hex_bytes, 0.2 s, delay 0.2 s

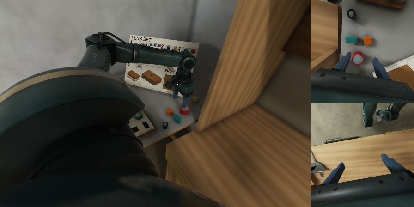R 361 304 -149, 0 100 -1, -54 1 84, 110. L 118 442 492, 0 100 0, -44 0 90, 65. Base. Head 57 43. Camera 1375, 0 68 73, 100 0 0

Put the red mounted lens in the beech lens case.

8008008008008008000007A47E78247F18067E068C800800800800800
